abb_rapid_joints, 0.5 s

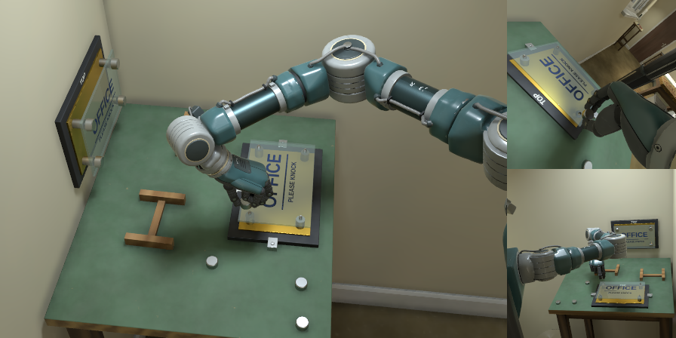R joints 73 63 -84 79 96 -114 -160, 429 -408 942, 1 0 -100, -100 6 -1, 17, tips 15 28 125, 24 60 126, 6 61 125, -11 42 56, -22 42 51. Torso joints 748. Base. Camera 597 399 1919, -15 -67 -73, -98 21 1
MoveAbsJ [73.2,63.4,-84.3,78.9,96.5,-114.0,-159.7], vmax, fine, tool0;
g_MoveTo 17.4;
Set_thumb [15.3,28.4,124.6];
Set_index [24.0,60.2,126.0];
Set_middle [6.2,61.5,124.9];
Set_ring [-10.5,42.3,55.8];
Set_little [-22.0,41.8,50.7];
Set_torso [747.7];
Set_base [0.0,0.0,0.0];

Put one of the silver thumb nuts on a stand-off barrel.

MoveAbsJ [74.9,64.6,-88.2,81.4,95.7,-112.7,-161.4], vmax, fine, tool0;
g_MoveTo 2.5;
Set_thumb [17.5,43.5,120.6];
Set_index [22.3,52.0,123.2];
Set_middle [5.9,56.4,123.2];
Set_ring [-10.3,42.2,55.8];
Set_little [-21.5,41.7,50.6];
Set_base [0.1,-0.2,0.0];
